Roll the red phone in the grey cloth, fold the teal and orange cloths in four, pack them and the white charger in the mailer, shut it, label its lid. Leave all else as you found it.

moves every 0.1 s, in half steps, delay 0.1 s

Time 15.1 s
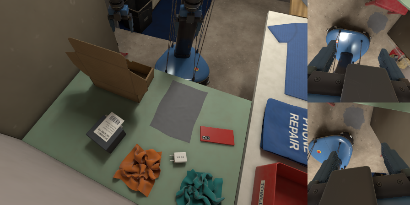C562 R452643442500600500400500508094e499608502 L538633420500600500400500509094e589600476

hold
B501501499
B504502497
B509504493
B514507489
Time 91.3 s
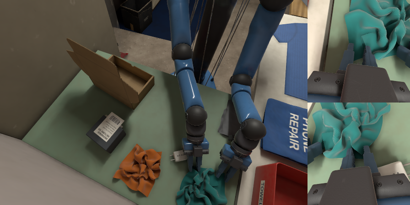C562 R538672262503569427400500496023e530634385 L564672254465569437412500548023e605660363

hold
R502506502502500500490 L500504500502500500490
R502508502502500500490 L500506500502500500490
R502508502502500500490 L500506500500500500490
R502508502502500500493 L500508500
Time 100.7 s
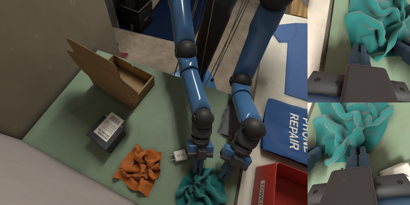C562 R540672260498571429400500503002e533626381 L564672255465569436412500548004e605660363

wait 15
R500506500 L500506500502500498500
R502502502 L500502500
R502498504 L502498502
R502492506 L504490504502500500500
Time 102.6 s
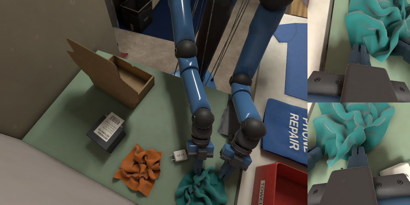C562 R540672260498571430400500503002e533627381 L564672255465569437412500548003e605661363

R503484508 L504484506502500500495
R505482510 L505478508
R505480512 L507476512
R503476516498502500500 L509476511
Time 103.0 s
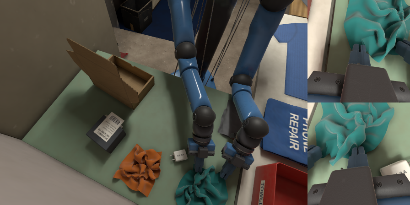C562 R541669262498571430400500503002e533629382 L565669256466570437412500548003e605660363

R504472524 L515474513
R504470530498504500500 L519470517
R504468534 L519468521
R504470536500502500500 L519468523
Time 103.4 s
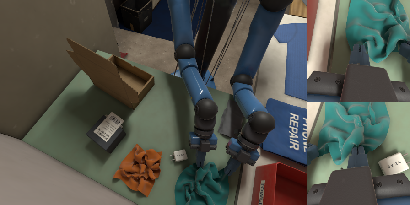C562 R542663268497570429400500505002e534638388 L568663260466570437412500548001e607661364

R504470536500502500500 L519470523
R504472536498504500500 L518472523
R502474538498506500500 L518474525
R503474540500506500500 L518474527
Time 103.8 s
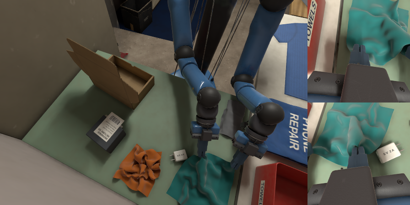C562 R543656276495570428400500507002e534644392 L572656265466570437412500548001e608662365

R501474542502506500500 L518474529
R501476544502506500500 L518476529
R501476546500506500500 L518476531
R501478546500506500500 L518478533
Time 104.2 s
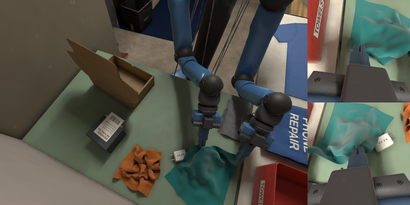C562 R543651284493570429401501511002e535647395 L576651270466570437412500548001e609663366

R500484536500506500500 L514482527
R500490526 L509488519
R499494512
hold
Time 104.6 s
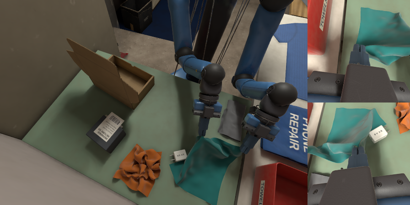C562 R543647293490570429401501514002e536651399 L579647276466570437412500548001e610664367

L500500500
R500500500
hold
hold
L500498500
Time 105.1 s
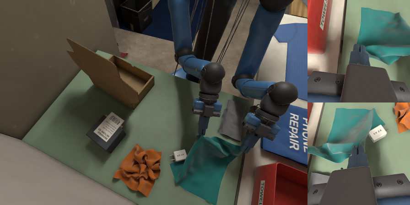C562 R543647293490570429401501514002e536651399 L579647276466570437412500548001e610664367

R500494500e502494500 L500492500e500492498
R500482500e502482500 L500482500e500482500
R500470502e502472500 L500472500e500472500
R500462502e502464500 L500464502e500464500
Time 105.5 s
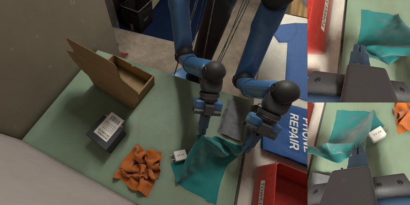C562 R543644292490570429401501514002e536648399 L579643276466570437412500548001e610660367

R500456502e502458498 L500454502e498458496
R500450500e502456496 L500448500e498454494
R500452500e502456498 L500452500e498456494
R500456500e502458498 L500458500e498458498
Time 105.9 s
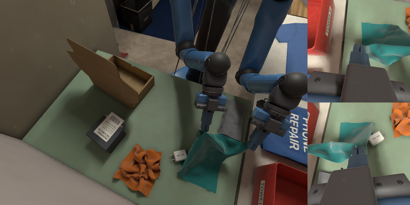C562 R543633293490570429401501514002e536638398 L579633276466570437412500548001e610651366

R500462502e502462502 L500464502e500462502
R500462502e502460500 L500462502e500460502
R500458500e502458500 L500458500e500458500
R500456500e502456500 L500456500e498456498
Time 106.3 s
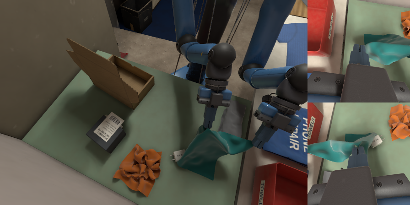C562 R543624293490570429401501514002e536629398 L579624276466570437412500548001e610642366

R500456500e502458500 L500456500e498458498
R500460500e502460500 L500460500e500460500
R500462500e500462502 L500464502e500462502
R500462502e500462502 L500462502e500460500
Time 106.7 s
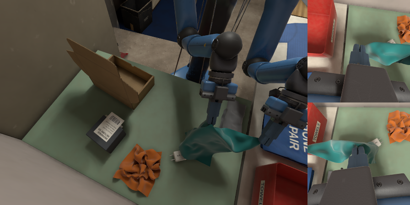C562 R543615292490570429401501514002e536620398 L579615276466570438412500548001e610633366

R500458502e502460500 L500458500e498458498
R500458500e502460500 L500458500e500458498
R500460500e502460500 L500460500e500460500
R500460500e500460500 L500460502e500460500
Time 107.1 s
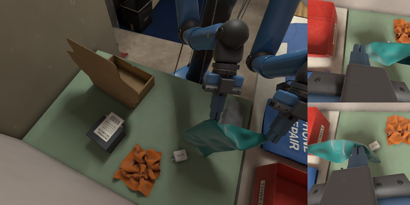C562 R543607293490570429401501514002e536611398 L579606276466570437412500548001e610624366

R500460502e500460500 L500460502e500460500
R498460502e500460500 L500460500e500460500
R498462500e500460500 L500462500e500460500
R500464500e500462502 L500464500e500462502
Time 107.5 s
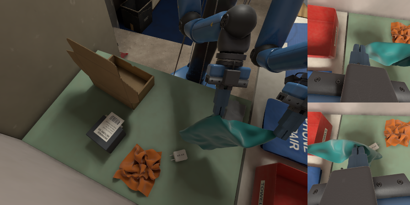C562 R543598293490570429401501514002e536603398 L579598276466570437412500548001e610615366

R500470500e500464504 L500470502e500464506
R500480502e500474504 L500480502e500474506
R500492502
hold
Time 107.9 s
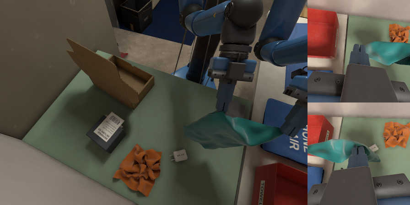C562 R543594293490570429401501514002e536597399 L579594277466570437412500548001e611610367

hold
hold
hold
hold
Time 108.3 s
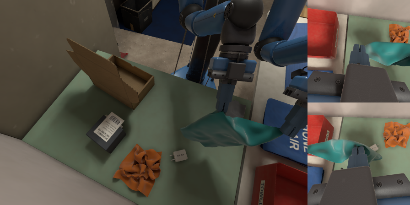C562 R543594293490570429401501514002e536598399 L579594276466570437412500548001e610610367

hold
R500498500 L500498500
hold
hold
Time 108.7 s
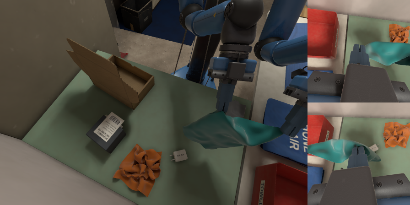C562 R543594293490570429401501514002e536597399 L579593276466570437412500548001e610610367

hold
hold
hold
hold
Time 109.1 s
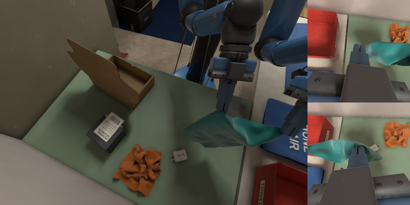C562 R543594293490570429401501514002e536597399 L579593276466570437412500548001e610610367

hold
hold
hold
hold
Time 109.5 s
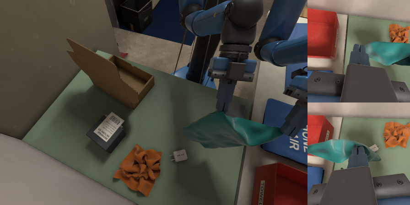C562 R543594293490570429401501514002e536597399 L579593276466570437412500548001e610610367

R493500508500502502500 L495500508
R483500519 L487500517
R474502528500504500500 L479502523
R466502534 L476502530500502500500
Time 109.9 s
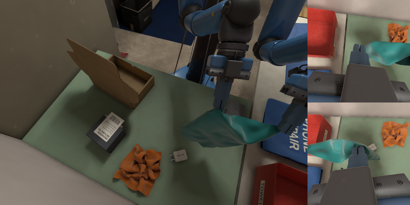C562 R540594296489570429401500516002e535600401 L577594279466570437412500548001e609611369

R464502536500504500500 L474504532
R466502534500504500500 L476502532500502500500
R466504534500504500500 L476502532
R466504534500506500500 L476504532500502500500
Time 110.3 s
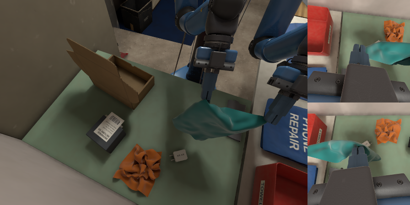C562 R532595304487570430402500519002e531605406 L571595286465570438413500549001e607613373

R466502534 L474504532
R466502534500504502500 L476504532500502500500
R464504534500504502500 L474504532
R466504534500504500500 L474502530500502500500
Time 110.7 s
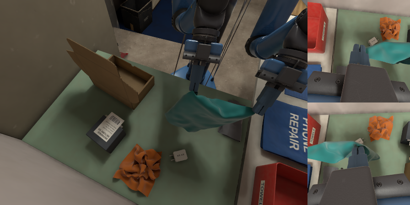C562 R525595310485570430402500521002e529608410 L566596292464570438414500550001e606615377

R466504536500504500500 L476502530
R466502536500504500500 L476502532500502500500
R466502534500504500500 L476504532
R464502534500506500500 L476504532500502500500
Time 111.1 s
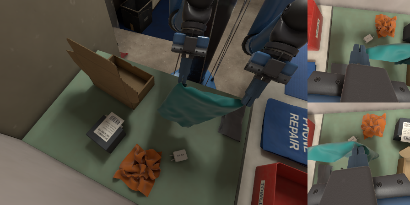C562 R517596319483569430403500524002e525612417 L560596300463570439414500551001e604617382

R466504534 L474504532
R466504534500504502500 L476502530498502500500
R474502528 L479502523
R483500519500502500500 L487502517500502500500
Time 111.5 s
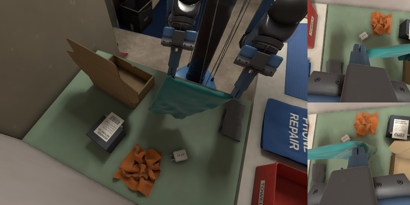C562 R510597326480569430404499527002e523614421 L555597305462569439415500552001e603618385

R493500508500502500500
hold
L500500500
hold
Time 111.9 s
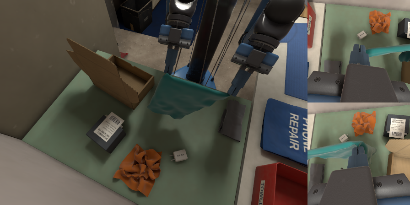C562 R509597327480569431404499527002e522615422 L554597307462570439415500553001e603618386

hold
hold
hold
hold
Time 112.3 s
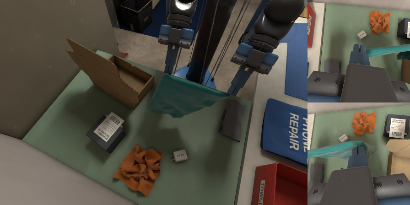C562 R509597327480569431404499527002e522615422 L554597307462570439415500553001e603618386

hold
hold
hold
hold
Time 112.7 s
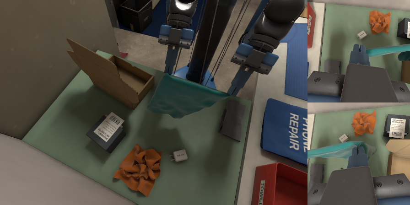C562 R509597327480569431404499527002e522615422 L554597307462570439415500553001e603618386

hold
hold
hold
hold
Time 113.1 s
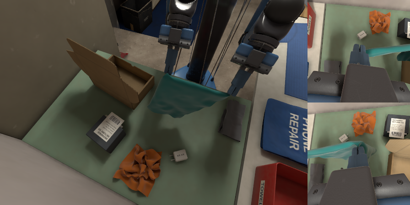C562 R509597327480569431404499527002e522615422 L554597307462570439415500553001e603618386

hold
hold
hold
hold
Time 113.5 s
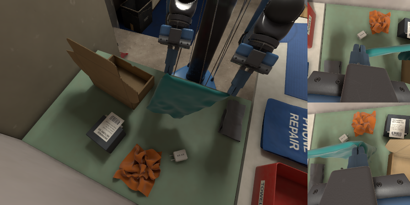C562 R509597327480569431404499527002e522615422 L554597307462570439415500553001e603618386

hold
R495506488 L495506488
R488514477 L490512477
R486522469 L486520469
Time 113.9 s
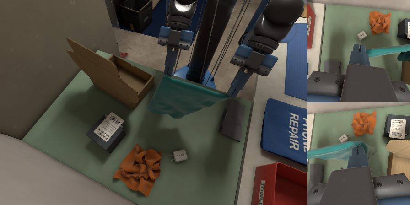C562 R508598325480569431404499527002e522615422 L553598305462569439415500553001e603618386

R486528467 L486528467
R488532471500500498500 L488532473500498500500
R491532479 L493532480
R495534490500500500500 L497534492
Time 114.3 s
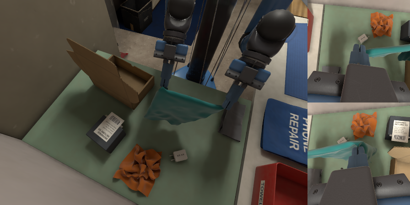C562 R505606318481570431404500527002e521614421 L550606298463570439415500552001e603618385

R500536502 L500536502
R505538512500500500500 L505538512
R509540519502500500500 L509542519500500498500
R512542525 L512544527502500498500
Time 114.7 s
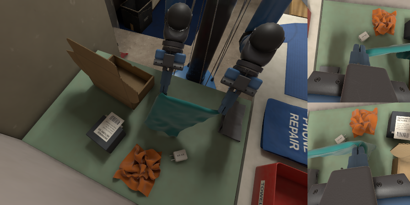C562 R505613319481570431404500527002e521616425 L551613299463570439415500552001e605619389

R514544531502500500500 L514546535
R516546537 L517548541502500500500
R519544541502500498500 L519550543
R519544541 L519548543502500498500
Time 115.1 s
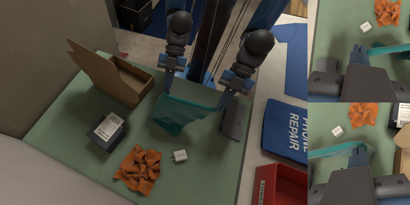C562 R509623326481571432404500527002e522620435 L554624307463571440415500552001e611623400

R517544539502500500500 L519546541
R516544537 L519546539502500498500
R516542537504500500500 L516546537
R516542537 L516546537502500498500
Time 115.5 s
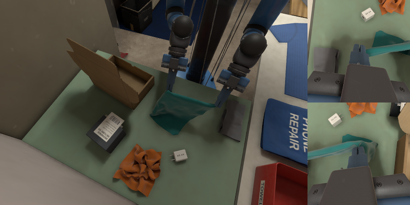C562 R513634336481572434404500527002e524623448 L559635317464572441415500552001e619624414

R517542539504500498500 L517546539504500498500
R517542541 L517544541
R519542541504502500500 L519544541504500500500
R519542541 L519544541504500498500
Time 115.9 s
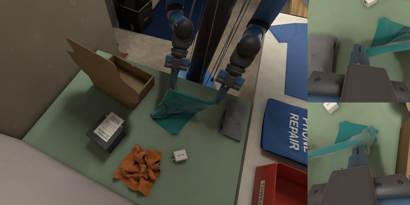C562 R517643345482574436404500527002e524624458 L562646326465574443415500552001e626624423

R519540541504500498500 L519542541
R517536539 L517540539502502498500
R516534537502500500500 L516536537504502498500
R514532535504500500500 L514532535
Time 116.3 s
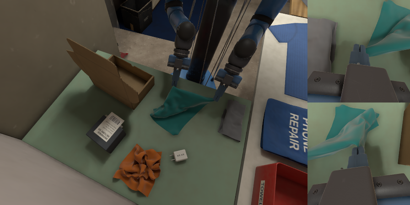C562 R520651352482576437404500527002e523624466 L566653333466576444415500553001e631622430

R514530533 L514528533
R514526531 L514524531
R514524531 L514520529502500500500
R512522523 L510518523
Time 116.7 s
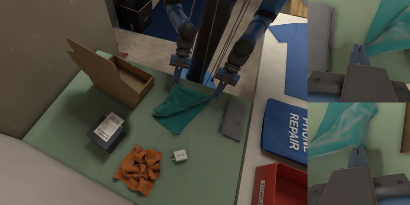C562 R524658360482577438404500527002e522623475 L569660341466576445415500553001e637620437

R505522512 L507518516
R502524500 L505518508
R503524492 L502520504
R503524488 L500518502
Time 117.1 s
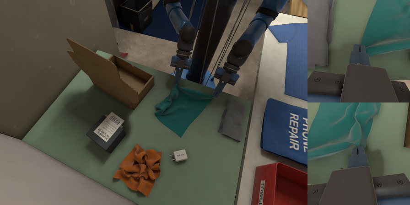C562 R525663361482577438404500527002e521623476 L570664344466577445415500553001e639619439

R501522488 L502516502
R499520486 L502514502
R497516484 L500510500
R497512480 L500508500
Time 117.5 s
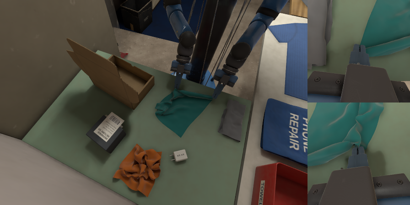C562 R525667358482577438404500527002e522624473 L570667344466577445415500553001e639619439

R497512478 L500508500
R494512476 L500508500
R492510476
R493506478 L500502500
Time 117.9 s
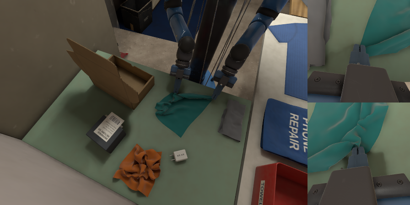C562 R523670353483577438404500527002e523624468 L570669344466577445415500553001e639619439

R495502484
R497500492
hold
hold
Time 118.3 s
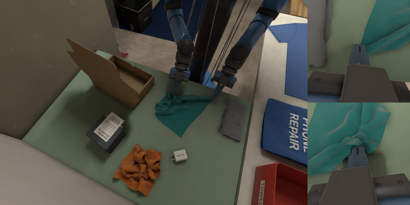C562 R523671350483577438404500527002e523624466 L570669344466577445415500553001e639619439

hold
R500496502500500500540
R500494502500500500540
R500496502500500500540
R500498500500500500540
R500500500500500500532
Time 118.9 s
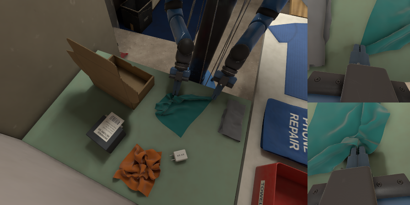C562 R523670351483577438404500527019e523624466 L570669344466577445415500553001e639619439

hold
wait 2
R500498500
hold
hold
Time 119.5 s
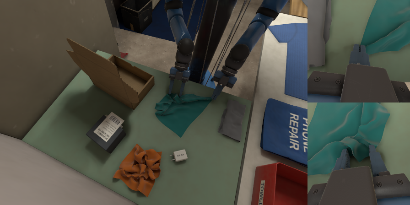C562 R523670351483577438404500527044e523624466 L570669344466577445415500553001e639619439

hold
R500494502504500498500
R500486506508500497500
R503478510512500497500
R503472512516500495500
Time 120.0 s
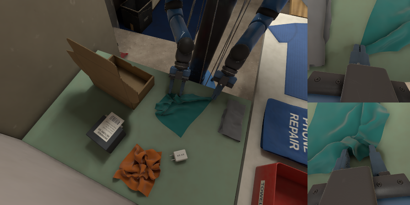C562 R523668351484579440404500527044e523624466 L570669344466577445415500553001e639619439

R503470510520502495500
R505470512524502494500
R507470512528504492500
R507470512529504490500
